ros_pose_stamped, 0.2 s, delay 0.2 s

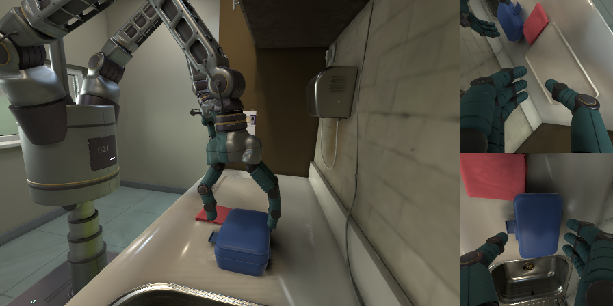R 833 -241 116, 16 0 -99, 99 -1 16, 146, tips 0 -88 232, 37 86 235, 0 86 235, -37 86 235. L 677 188 239, 52 -43 -74, -56 48 -68, 45, tips 0 38 232, 37 -35 234, 0 -35 234, -37 -35 234. Camera 907 -775 409, -20 95 -22, 98 21 4
right_pose: {position: {x: 0.8334, y: -0.2409, z: 0.1161}, orientation: {x: 0.707, y: 0.703, z: 0.057, w: 0.054}}
right_gripper: {position: 0.1457}
right_thumb: {thumb_x: 0.0000, thumb_y: -0.0881, thumb_z: 0.2323}
right_index: {index_x: 0.0368, index_y: 0.0860, index_z: 0.2349}
right_middle: {middle_x: 0.0000, middle_y: 0.0860, middle_z: 0.2349}
right_ring: {ring_x: -0.0368, ring_y: 0.0860, ring_z: 0.2349}
left_pose: {position: {x: 0.6770, y: 0.1876, z: 0.2387}, orientation: {x: -0.393, y: 0.845, z: -0.328, w: 0.155}}
left_gripper: {position: 0.0449}
left_thumb: {thumb_x: 0.0000, thumb_y: 0.0377, thumb_z: 0.2322}
left_index: {index_x: 0.0368, index_y: -0.0352, index_z: 0.2344}
left_middle: {middle_x: 0.0000, middle_y: -0.0355, middle_z: 0.2344}
left_ring: {ring_x: -0.0368, ring_y: -0.0353, ring_z: 0.2344}

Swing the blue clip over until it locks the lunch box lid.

right_pose: {position: {x: 0.8326, y: -0.2417, z: 0.1113}, orientation: {x: 0.708, y: 0.702, z: 0.056, w: 0.054}}
right_gripper: {position: 0.1939}
right_thumb: {thumb_x: 0.0000, thumb_y: -0.1165, thumb_z: 0.2325}
right_index: {index_x: 0.0369, index_y: 0.1080, index_z: 0.2356}
right_middle: {middle_x: 0.0000, middle_y: 0.1080, middle_z: 0.2356}
right_ring: {ring_x: -0.0369, ring_y: 0.1081, ring_z: 0.2356}
left_pose: {position: {x: 0.6772, y: 0.1877, z: 0.2387}, orientation: {x: -0.393, y: 0.845, z: -0.328, w: 0.155}}
left_gripper: {position: 0.0452}
left_thumb: {thumb_x: 0.0000, thumb_y: 0.0384, thumb_z: 0.2316}
left_index: {index_x: 0.0369, index_y: -0.0351, index_z: 0.2340}
left_middle: {middle_x: 0.0000, middle_y: -0.0356, middle_z: 0.2343}
left_ring: {ring_x: -0.0369, ring_y: -0.0348, ring_z: 0.2340}
